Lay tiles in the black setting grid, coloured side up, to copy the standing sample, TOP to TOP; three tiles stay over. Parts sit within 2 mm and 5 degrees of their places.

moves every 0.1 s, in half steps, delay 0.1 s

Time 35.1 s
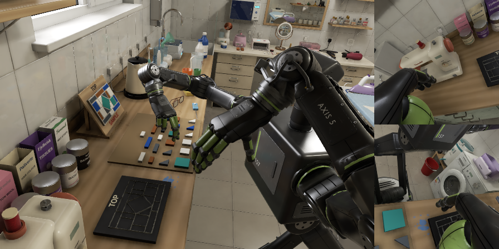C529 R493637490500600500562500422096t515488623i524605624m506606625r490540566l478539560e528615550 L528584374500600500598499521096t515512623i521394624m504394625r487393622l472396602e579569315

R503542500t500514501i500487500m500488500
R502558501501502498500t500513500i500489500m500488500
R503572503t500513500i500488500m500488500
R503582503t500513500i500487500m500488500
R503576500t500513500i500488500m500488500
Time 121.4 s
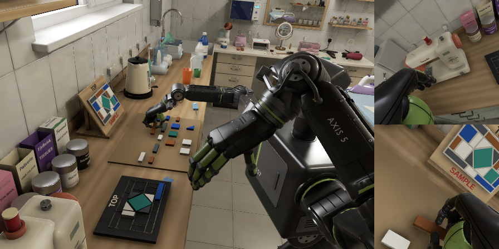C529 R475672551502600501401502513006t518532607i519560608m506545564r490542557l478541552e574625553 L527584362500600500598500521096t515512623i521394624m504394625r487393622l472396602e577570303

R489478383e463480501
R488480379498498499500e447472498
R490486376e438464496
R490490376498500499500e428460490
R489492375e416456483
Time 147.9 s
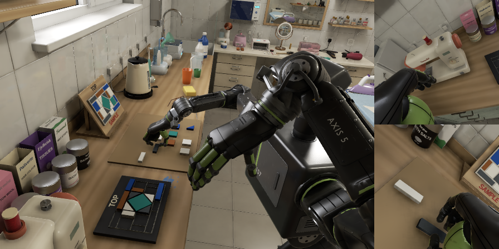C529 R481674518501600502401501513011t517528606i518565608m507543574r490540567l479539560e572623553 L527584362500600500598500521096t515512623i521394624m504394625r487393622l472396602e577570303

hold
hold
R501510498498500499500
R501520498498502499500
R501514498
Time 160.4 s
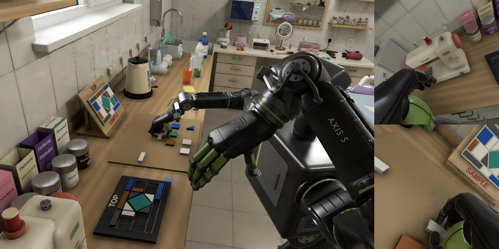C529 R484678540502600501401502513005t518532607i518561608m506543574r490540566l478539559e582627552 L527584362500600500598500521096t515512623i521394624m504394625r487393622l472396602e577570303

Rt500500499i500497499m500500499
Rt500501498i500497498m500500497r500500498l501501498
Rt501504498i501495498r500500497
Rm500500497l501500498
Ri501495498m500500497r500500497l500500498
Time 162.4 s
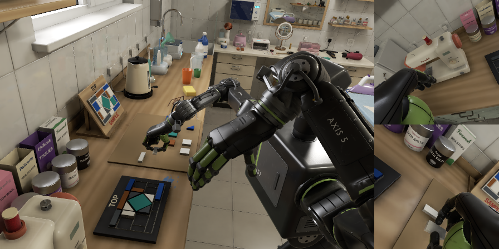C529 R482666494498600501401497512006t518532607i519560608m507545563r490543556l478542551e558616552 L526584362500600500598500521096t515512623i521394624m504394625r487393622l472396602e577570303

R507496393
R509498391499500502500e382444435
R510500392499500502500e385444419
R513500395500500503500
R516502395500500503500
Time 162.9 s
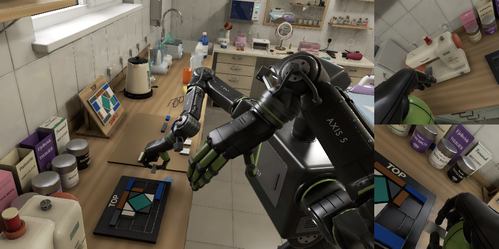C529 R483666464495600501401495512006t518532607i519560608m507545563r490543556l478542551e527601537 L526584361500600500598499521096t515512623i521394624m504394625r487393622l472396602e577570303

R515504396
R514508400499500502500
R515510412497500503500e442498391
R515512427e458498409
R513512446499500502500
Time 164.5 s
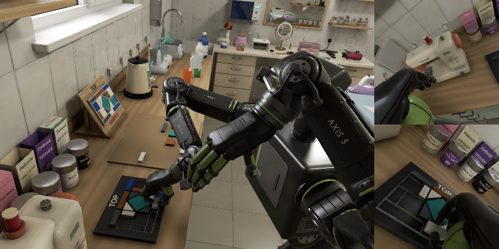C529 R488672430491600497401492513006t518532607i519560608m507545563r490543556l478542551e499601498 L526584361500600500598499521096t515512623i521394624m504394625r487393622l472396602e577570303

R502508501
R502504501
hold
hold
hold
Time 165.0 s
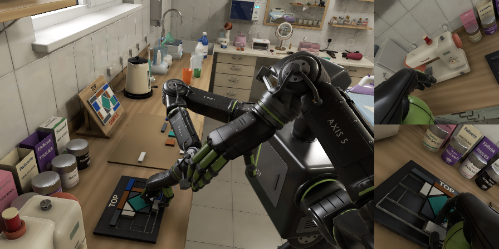C529 R488674430491599494401492514006t518532607i519560608m507545563r490543556l478542551e499603499 L526584361500600500598499521096t515512623i521394624m504394625r487393622l472396602e577570303

hold
hold
R502498504
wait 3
Rt501506497i501495497
Rt500501500i500499500
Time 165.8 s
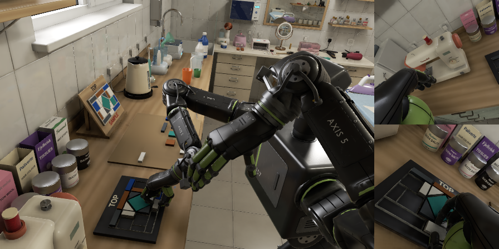C529 R488674430491599494401492514006t518532607i519560608m507545563r490543556l478542551e499603500 L526584361500600500598499521096t515512623i521394624m504394625r487393622l472396602e577570303

Rt500498500i500502500
Rt500496500i500504500
hold
Rt500499500i499503500m500499505r500498503l501498502
Rm500498507r500497504l501497503
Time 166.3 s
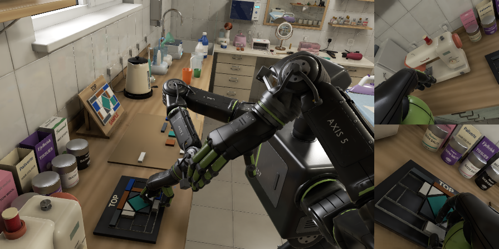C529 R488674430491599494401492514011t518528607i519563608m507545563r490543556l478542551e499603500 L526584361500600500598499521096t515512623i521394624m504394625r487393622l472396602e577570303

Rt499501499m500499509r500498507l500498505
hold
Rm500501504r500500504l500500502
Rl501500502
R502492501t500499500i499501499r500500502
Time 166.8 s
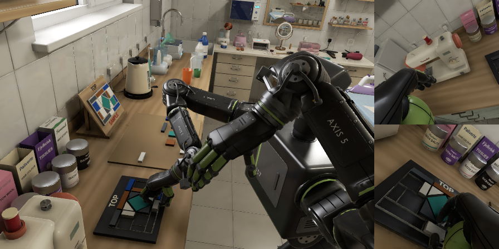C529 R488674430491599494401492514010t517529606i518564608m507544573r490540564l478539557e499603500 L526584361500600500598499521096t515512623i521394624m504394625r487393622l472396602e577570303

R502482501l501500502
R500476513i500501500
R495476537r500500501l500500502
R489478564500500497500l500500501e538482577
R486482584e554488598
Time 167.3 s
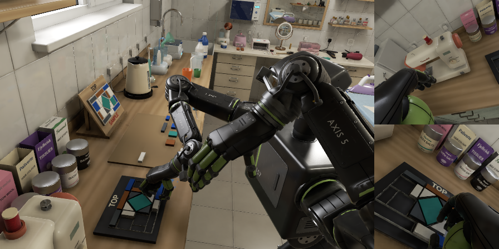C529 R487670436492599494401493514011t517529606i518566608m507544574r490540566l479539559e501601505 L526584361500600501598499521096t515512623i521394624m504394625r487393622l472396602e577570303

R486486597501500498500e568502607
R487490605e584512609
R488492606501498498500e599520606
R489494605
R491494606501500498500
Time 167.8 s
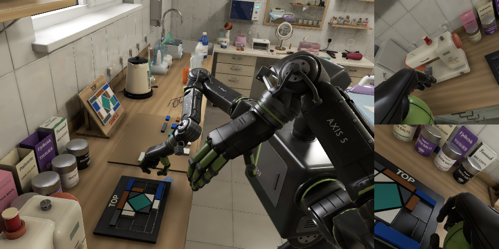C529 R483667464494600495401495513011t517529606i518566608m507544574r490540566l479539560e522601534 L526584361500600500598499521096t515512623i521394624m504394625r487393622l472396602e577570303

R493496607
R493498607503500500500
R493498607503500500500
R495498607503500500500
R497498608504500498500e594550515
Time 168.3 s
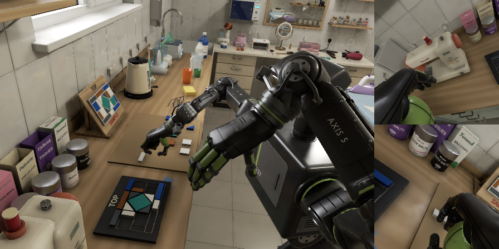C529 R482667494496600496401497513011t517529606i518566608m507544574r490540566l479539560e555614551 L526584362500600500598499521096t515512623i521394624m504394625r487393622l472396602e577570303

R498500610
R500502608
R503502608504500498500
R504502606e548522495
R504504606504500498500e538522495
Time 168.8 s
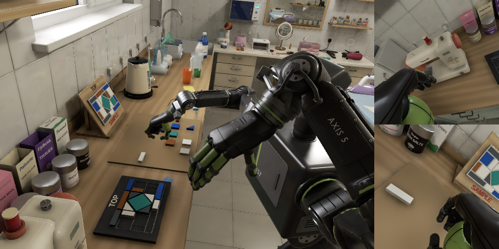C529 R483668524499600498401499513011t517529606i518566608m507544574r490540566l479539560e576625553 L527584362500600500598500521096t515512623i521394624m504394625r487393622l472396602e577570303

R505506607e528516494
R508508604504500498500e527510496
R509508600e515504497
R511512591503500497500e510506498
R511512576
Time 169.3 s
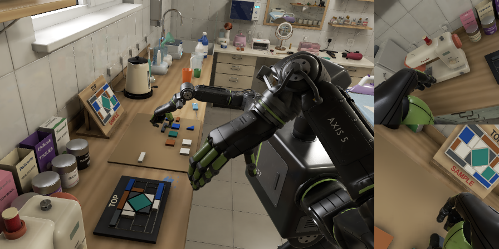C529 R486671553501600499401501513011t517529606i518566608m507544574r490540566l479539560e584629551 L527584362500600500598500521096t515512623i521394624m504394625r487393622l472396602e577570303

R509514556503500500500
R505514535503500500500
R503512518
hold
hold
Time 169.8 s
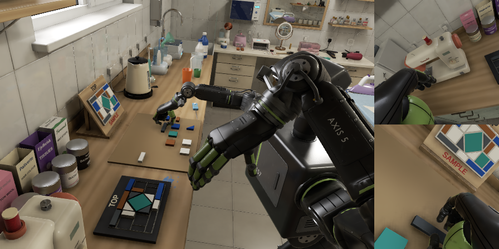C529 R487675565502600500401502512011t517529606i518566608m507544574r490540566l479539560e585629551 L527584362500600500598500521096t515512623i521394624m504394625r487393622l472396602e577570303

hold
R501498498
R501500498
R500508497
R501518496
R500514497500502500500
hold
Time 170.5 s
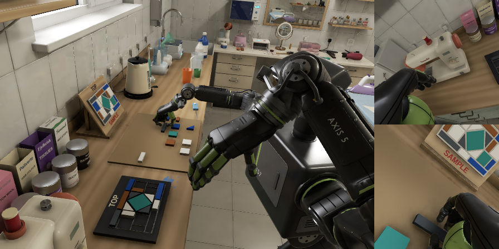C529 R488677565502600500401502512011t517529606i518566608m507544574r490540566l479539560e585629551 L527584362500600500598500521096t515512623i521394624m504394625r487393622l472396602e577570303

hold
R500498497
hold
hold
R500498497
R499498494
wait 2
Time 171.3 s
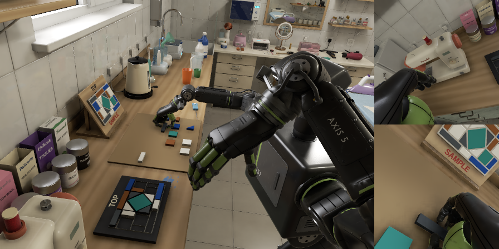C529 R487678564502600500401502513011t517529606i518566608m507544574r490540566l479539560e585629551 L527584362500600500598500521096t515512623i521394624m504394625r487393622l472396602e577570303

hold
Rt500505500i500495500
hold
Ri500495500
Rt500501500i501495500
Rt500500499i500497498r500500499
Rt501501498i501496497m500500498r500500497l500501498
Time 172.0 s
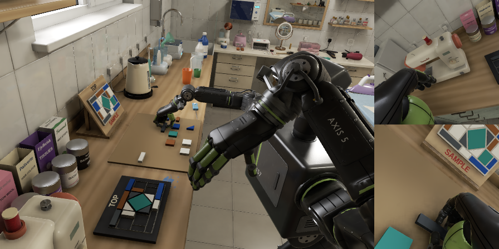C529 R487678564502600500401502513005t517532607i518561609m507544574r490540566l479539560e585629551 L527584362500600500598500521096t515512623i521394624m504394625r487393622l472396602e577570303

Rt501504498i501495497m500500497
Rm500500497r500500497l501500497
Rt500505498i501494498m500500497r500500497l501501498
Rm500500497l501501498
Rt500506497i501493497m500500497r500501497l500500498
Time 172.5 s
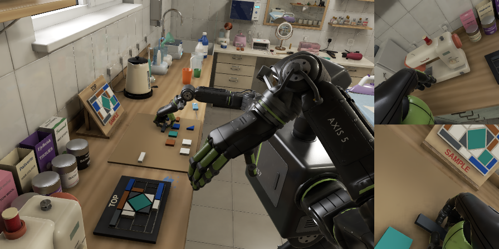C529 R488678564502600500401502513005t518532606i518560608m507544570r490540562l479540556e585629551 L527584362500600500598500521096t515512623i521394624m504394625r487393622l472396602e577570303

Ri501492496m500500497l500500498
Rt501507497m500500497r500501498l500500498
R500494497
R500482490t501508496i502490495m500501498r500501498l500501498
R499472473
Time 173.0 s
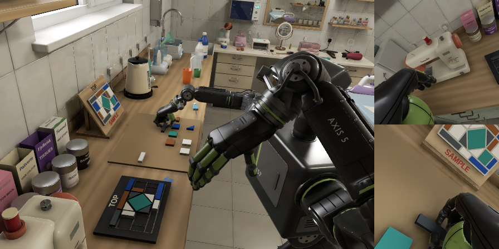C529 R488677564502600500401502513005t518532606i518560608m507544565r490541559l478540554e585629551 L527584362500600500598500521096t515512623i521394624m504394625r487393622l472396602e577570303

R499466450e503500500
R500466428t500509496m500500498r500501498l500501499e498506499
R499470406
R497476389
R499480381e478488505
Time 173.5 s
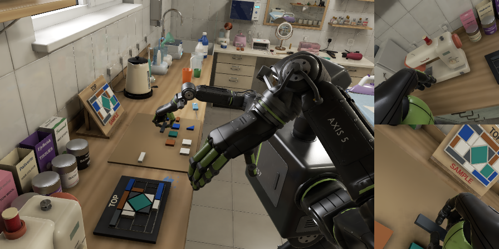C529 R487670549502600500401502514006t518532607i518560608m507545563r490543556l478542551e586629551 L527584362500600500598500521096t515512623i521394624m504394625r487393622l472396602e577570303

R500484379498498499500e469490506
R499486378e455484507
R500488376e442478507
R502492378
R502494378
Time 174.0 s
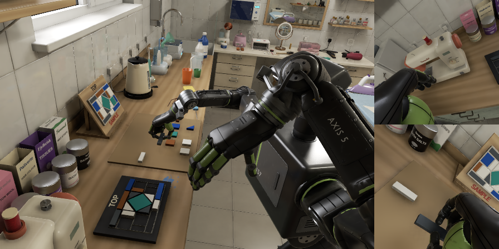C529 R486666516501600501401501513006t518532607i518560608m507545563r490543556l478542551e575624553 L527584362500600500598500521096t515512623i521394624m504394625r487393622l472396602e577570303

R502496378497500500500
R502496378
R503498379
R503500379498500499500
R503500379e365440419
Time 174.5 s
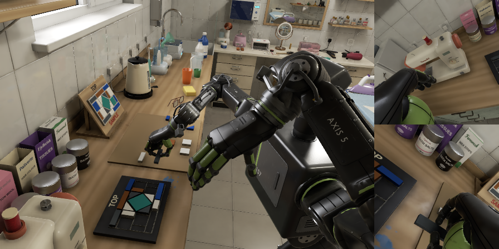C529 R485665483500600500401500513006t518532607i518560608m507545563r490543556l478542551e545610548 L526584362500600500598500521096t515512623i521394624m504394625r487393622l472396602e577570303

R505500380e373448402
R505502380e385458388
R505504380
R503504382
R505506383e430492371
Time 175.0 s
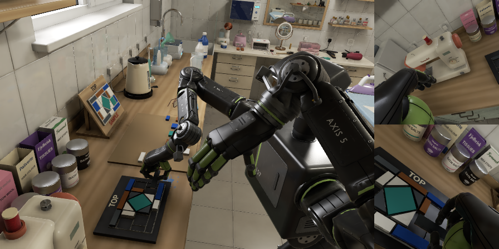C529 R485666449499600500401499513006t518532607i518560608m507545563r490543556l478542551e511597520 L526584361500600500598499521096t515512623i521394624m504394625r487393622l472396602e577570303

R504508387e447494372
R505510399
R506512417
R504512438
R502514460
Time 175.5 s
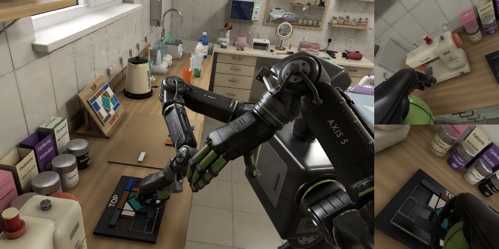C529 R486669419499600500401499513005t517532607i518560608m507545563r490543556l478542551e497597489 L526584361500600500598499521096t515512623i521394624m504394625r487393622l472396602e577570303

R502512478499500502500
hold
R502500501
hold
hold
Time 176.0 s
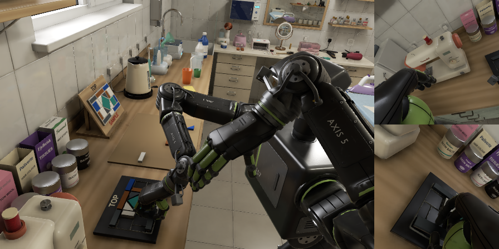C529 R486672413499600499401499513005t517532607i518560608m507545563r490543556l478542551e496600482 L526584361500600500598499521096t515512623i521394624m504394625r487393622l472396602e577570303

hold
hold
R502496504
R502496507
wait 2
R502498501
hold
R502504501493504499500
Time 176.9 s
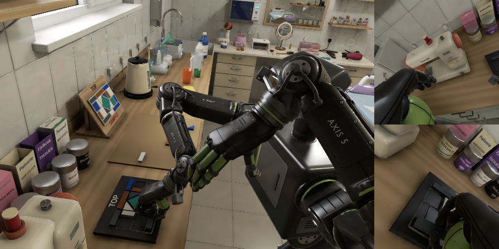C529 R486671414499600499401499513006t517532607i518560608m507545563r490543556l478542551e496600482 L526584361500600500598499521096t515512623i521394624m504394625r487393622l472396602e577570303

R502510504484508500500
R501512506486506501500
R500512503
R502508501e500500497
Rt501509494i501492496
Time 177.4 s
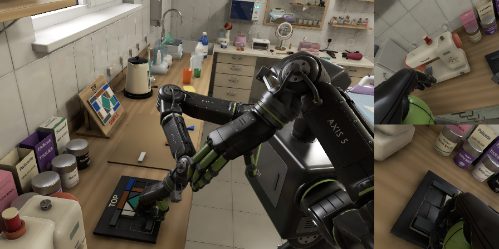C529 R486674414498600491401500517006t517532607i518560608m507545563r490543556l478542551e496603485 L526584361500600500598499521096t515512623i521394624m504394625r487393622l472396602e577570303

hold
hold
Rt501508496i501493496
Rt501503499i501497499
Rt500499500i500501500
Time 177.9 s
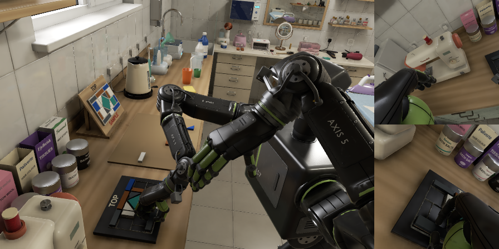C529 R486675414498600491401499517005t517532606i518560609m507545563r490543556l478542551e496603485 L526584361500600500598499521096t515512623i521394624m504394625r487393622l472396602e577570303

Rt500496501i500503500
hold
Rt500498500i499504500m500499503r500499502l500499501
Rt500500499i500502499m500499507r500499504l501498505
Rt500501499i500501499m500498507l500499503
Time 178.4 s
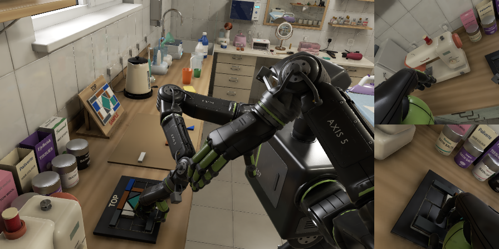C529 R486675414498600491401499517010t517529607i518564609m507544563r490542557l478542551e496603485 L526584361500600500598499521096t515512623i521394624m504394625r487393622l472396602e577570303

Rm500500506r500499506l501498503
Rm499500505r500499505l501498503
Rr500499505
Rt500499500i500501500r500500502l500500502
R500490503r500500501l500500501
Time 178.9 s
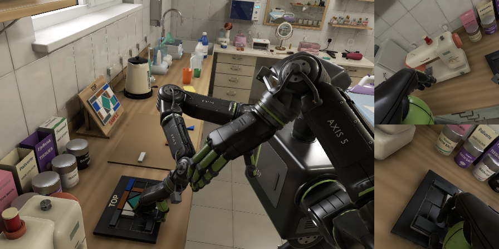C529 R486675414498600491401499517010t518530606i518565608m506543573r490540565l479538557e496603485 L526584361500600500598499521096t515512623i521394624m504394625r487393622l472396602e577570303

R502480504r500500501l500500501
R500474526m500500501l500500501
R500476554
R499480584l500501501e525482587
R496486603
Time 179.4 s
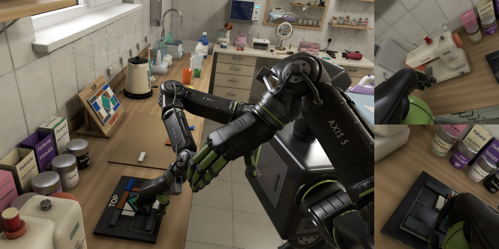C529 R486670419498600491401499517011t518529606i518566608m506543574r490540566l478538559e497600492 L526584361500600501598499521096t515512623i521394624m504394625r487393622l472396602e577570303

R499490612501498498500
R499492618503498500500
R498492620e582508624
R498492617503500500500e596514619
R499494618e611528608
